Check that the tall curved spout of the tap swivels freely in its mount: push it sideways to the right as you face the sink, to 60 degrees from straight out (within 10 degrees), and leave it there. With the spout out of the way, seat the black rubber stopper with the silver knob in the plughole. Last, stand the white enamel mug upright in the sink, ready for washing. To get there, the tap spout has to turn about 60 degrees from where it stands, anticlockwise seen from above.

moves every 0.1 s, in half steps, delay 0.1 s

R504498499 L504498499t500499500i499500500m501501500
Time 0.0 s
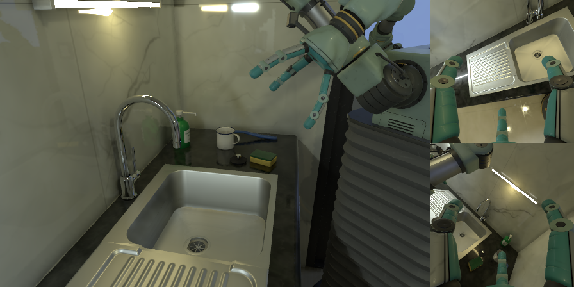C524 R596503517403507476475497597142t500418647i571541647m429541647e670544581 L531539398432573499503505600142t500582647i571459647m429459647e544482460

R504496499 L495506504498504501500t500491500i492505500m508505500
R504492499 L482518510497512503500t500488500i490506500m510506500
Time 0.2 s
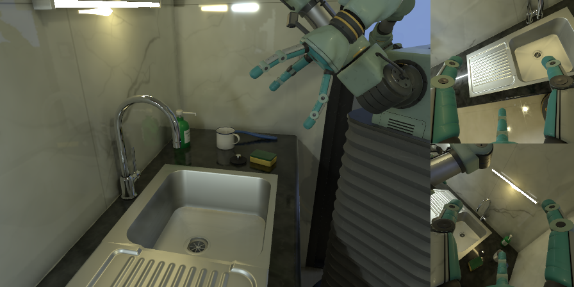C524 R596503517403507476475497597142t500418647i571541647m429541647e670545581 L531539398432573499504505600142t500581647i570459647m430460647e544482460

R504486499 L460536520495522506500t500489500i490506500m510505500
R504480499 L440554530493532506500t500492500i491505500m510505500
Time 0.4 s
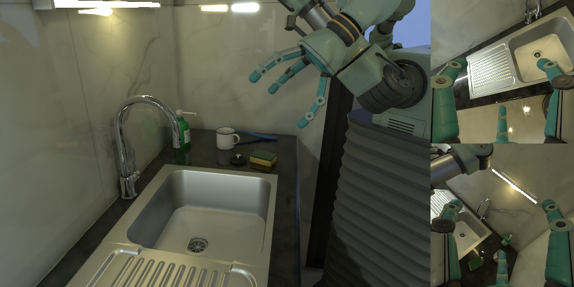C524 R596502517403507476475497597142t500418647i571541647m429541647e670544581 L529541399431573500507506600127t500572647i562464647m438464647e543482461

R501474498 L425568537492538507500t500494500i490506500m510505500
R501466498 L420574541490544509500t500495500i490506500m509506500
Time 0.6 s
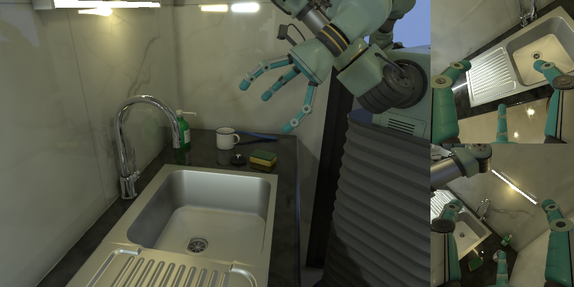C524 R597501517403507476475497597142t500418647i571541647m429541647e670543580 L523546402431572506517508598116t500567647i557467647m443467647e541484460

R501460498 L417576544490544509500t500495500i490505500m509506500
R504454499 L417576544490546509500t500493500i490506500m510506500
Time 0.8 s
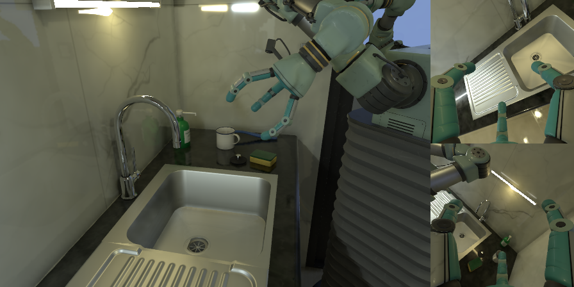C524 R596499517403507476475497597142t500418647i571541647m429541647e669541580 L518551405430571511526511596107t500564647i552470647m448470647e537488461

R506450498 L417576544490546509500t500492500i490506500m510506500
R506446498 L417576544489546512500t500491500i490506500m510506500e461552501
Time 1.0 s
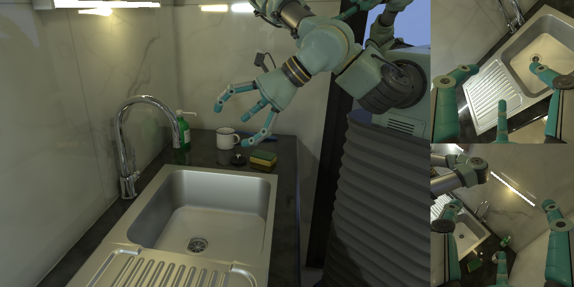C524 R596494517403507476475497597142t500418647i571541647m429541647e669538580 L508560410431569520541515590092t500559647i545474647m455474647e534492460

R506444498 L415576544489544512500t500492500i490506500m510506500e465554500
R504444499 L415576544488544510500t500492500i490506500m511506500e465558502
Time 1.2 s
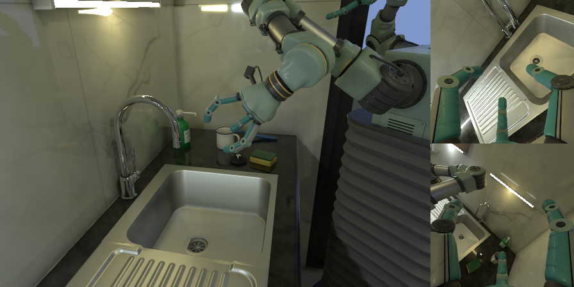C524 R596490517403508476475497597142t500418647i571541647m429541647e669534579 L501566414432568527553520583080t500554647i539478647m461478647e530496460

R504444499 L415576544490544509500t500492500i489506500m511506500e463566503
R504446499 L415574544490546509500t500489500i489506500m511506500
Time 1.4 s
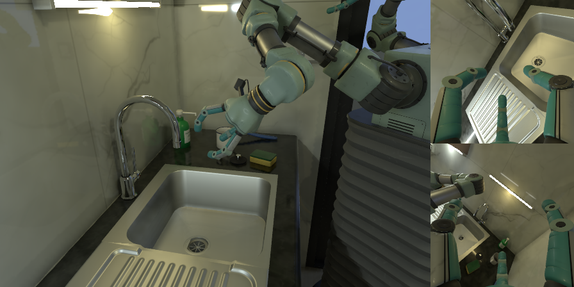C524 R596487517403508476475497597142t500418647i571541647m429541647e669530579 L495572417434567532560523577070t500550647i534480647m465480647e527501459

R504450499 L415576544490546509500t500488500i495503500m505503500
R504454499 L415574542488546510500t500487500i495503500m505503500
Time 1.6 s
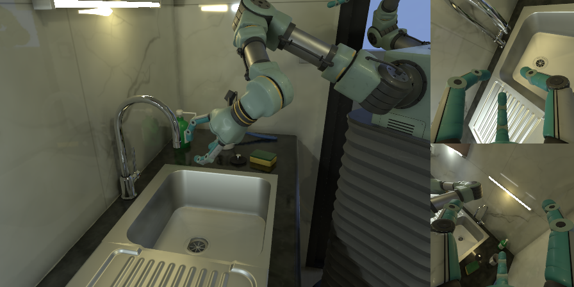C524 R596481517403508476475497597142t500418647i571541647m429541647e669526578 L486580422438567541571527565053t500542647i527485647m473485647e524506459

R506460498 L416574546488544510500t500487500
R506466498 L420570553490542509500t500496499i492505498m508505498
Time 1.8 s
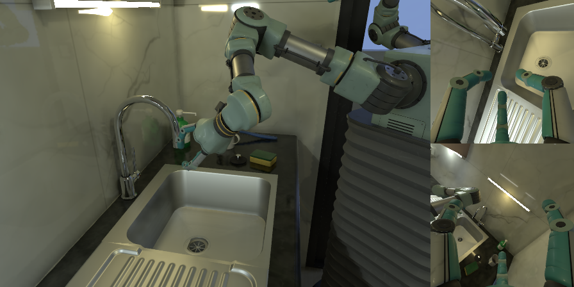C524 R596477517403508476475497597142t500418647i571541647m429541647e669523577 L479587426442567547579531553044t500534647i525486647m475486647e521512459

R506474498 L437560567492536509500t500487495i481511491m519511491
R504482501 L460542577493526506500t500495498i496502498m504502498
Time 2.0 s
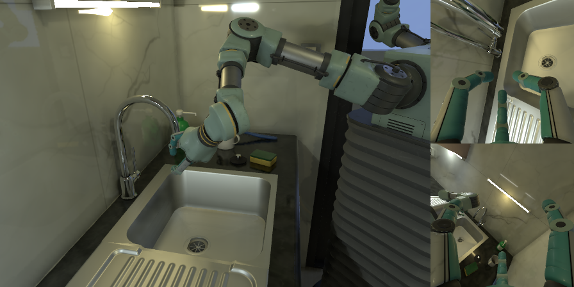C524 R596475517403508476475497597142t500418647i571541647m429541647e669521576 L471593431447567552584534542035t500530646i520488646m480488646e519519459

R504488501 L487520588t500499501i506496502m494496502
L507506592499502502500e530514585
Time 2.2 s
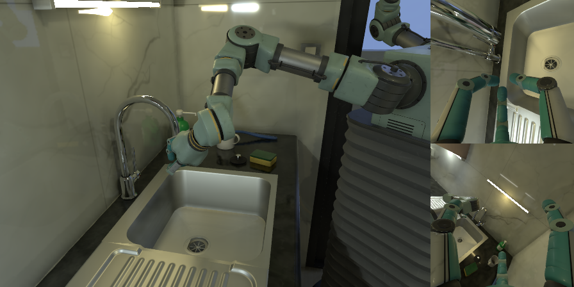C524 R596473517403508476475497597142t500418647i571541647m429541647e669520576 L468597437450567555586536535021t500524644i514492643m486492643e518523462

L519498590501490502500
L524496587501480502500
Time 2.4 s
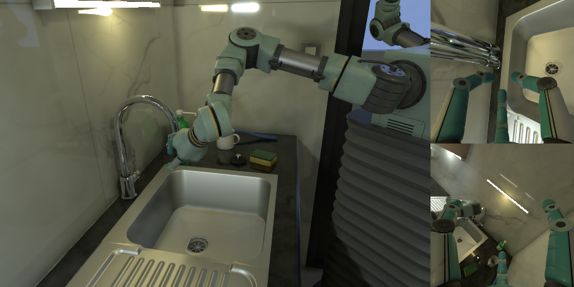C524 R596473517403507476475497597142t500418647i571541647m429541647e669519576 L468598446449567555586537535034t500527646i521487646m479487646e520525469

L522498581502474501500
R503498497 L520498580503470503500
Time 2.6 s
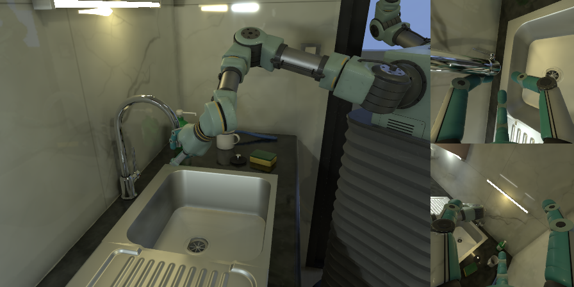C524 R596473517403507476475497597142t500418647i571541647m429541647e669519576 L469598451447567552584537538036t500527646i522486646m478487646e524526477

L515498577503468503500
L511498578503468503500i502501500
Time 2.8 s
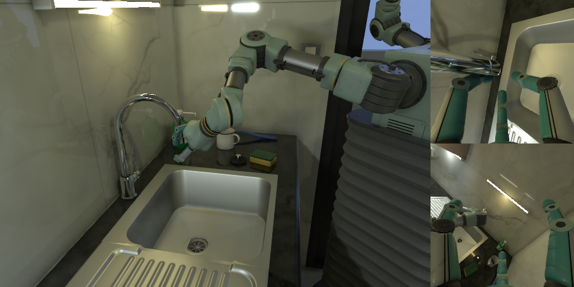C524 R596473517403507476475497597142t500418647i571541647m429541647e669519576 L471598459441565547579538548037t500527647i522486646m477487646e529528487

L507498577501468504500e596542605
L500498577501468504500e599536593
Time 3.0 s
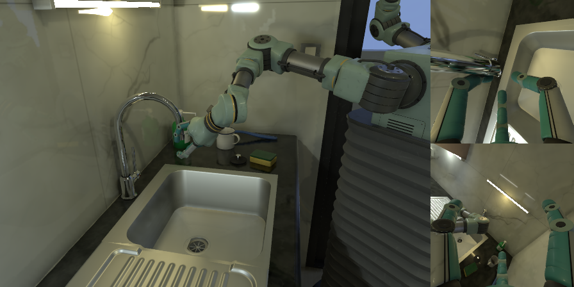C524 R596473517403507476475497597142t500418647i571541647m429541647e669519576 L471598466436565541574538556037t500527647i522486646m477487646e536532497

L497496574502468506500
L493496567501470504500
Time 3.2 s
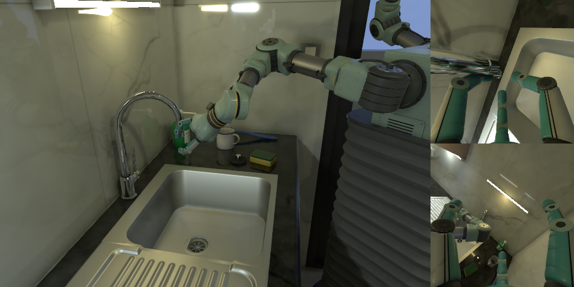C524 R596473517403507476475497597142t500418647i571541647m429541647e669519576 L471598471433564537570538561037t500527647i523486646m477487646e544535505

L491496559501474504500i501501501
L488496552501478504500
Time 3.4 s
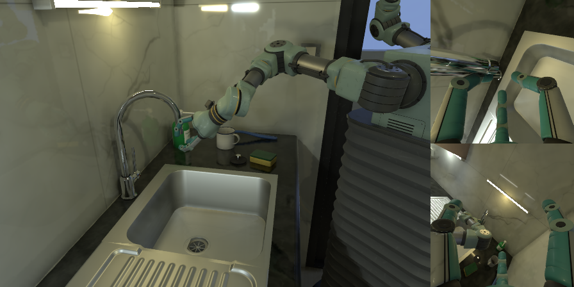C524 R596473517403507476475497597142t500418647i571541647m429541647e669519576 L470598478428563529562539568037t500527647i523486646m477487646e552538511

L487496546501480504500
L485496542501480504500i500502500
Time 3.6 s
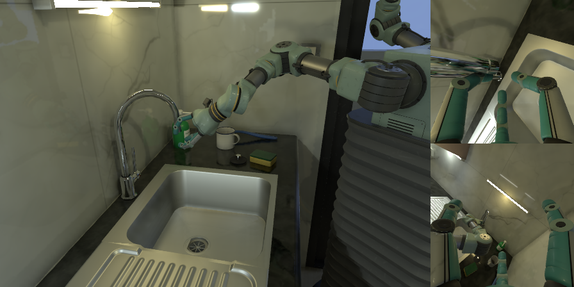C524 R596473517403507476475497597142t500418647i571541647m429541647e669519576 L469598483426562525557539572037t500527647i523486647m477487646e558539515

L485496542501480502500
L483498541501480502500
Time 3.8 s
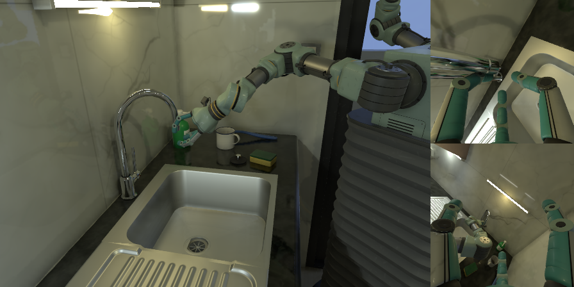C524 R596473517403507476475497597142t500418647i571541647m429541647e669519576 L467598486424561521552539576037t500527647i523487647m477487646e562539517

L484498538501482502500
L484498536499484502500
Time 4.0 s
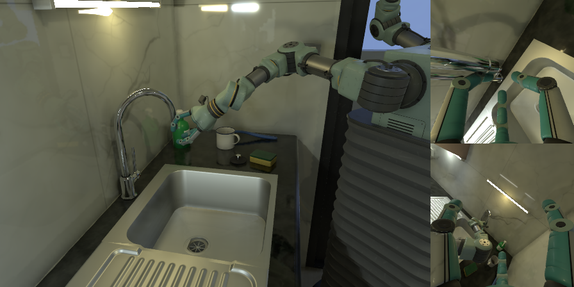C524 R596473517403507476475497597142t500418647i571541647m429541647e669519576 L466598490423561516547539579037t500527647i523487647m477487646e565539518

L489496526499488502500i500501499
L494496514
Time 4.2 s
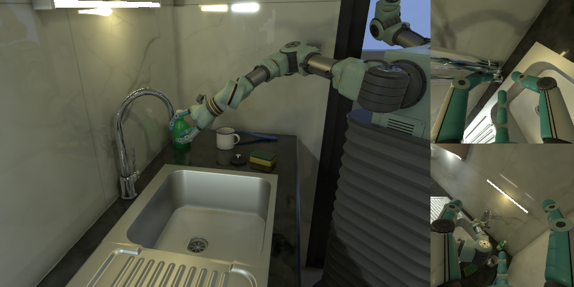C524 R596473517403507476475497597142t500418647i571541647m429541647e669519576 L464598492422561513544539581037t500527647i523487647m477487646e567539519

L499496504
Li501500500
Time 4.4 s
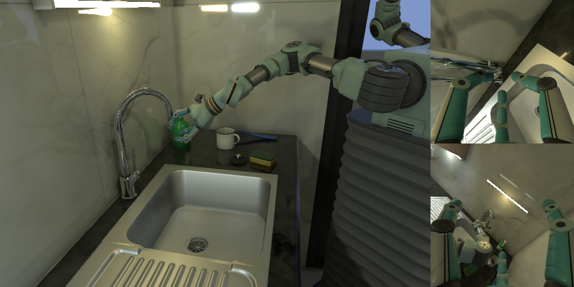C524 R596473517403507476475497597142t500418647i571541647m429541647e669519576 L463598494421560511542540582036t500527647i522488646m477487646e568539520

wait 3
R503498497 Li502499500
R505496496 L503496495i502499501
hold
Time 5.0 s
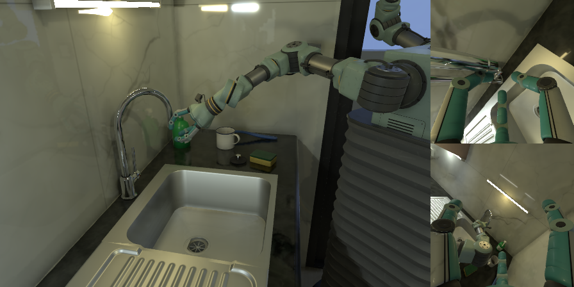C524 R596473517403507476475497597142t500418647i571541647m429541647e669519576 L463598494421560511542540582037t500527647i523487646m477487646e568539520

L503494495
Li499500500
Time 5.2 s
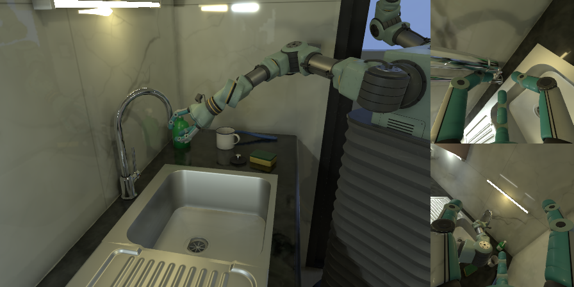C524 R597473517403507476475497597142t500418647i571541647m429541647e669519576 L463598494421560511542540582038t500527647i524487647m477487646e568539520

hold
hold
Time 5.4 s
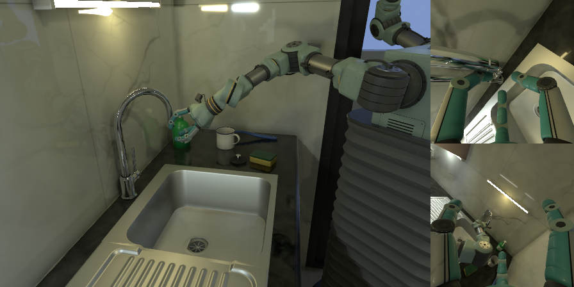C524 R597473517403507476475497597142t500418647i571541647m429541647e669519576 L463598494421560511542540582038t500527647i524486647m477487646e568539520

L522498489498506499500
L543498483493514496500
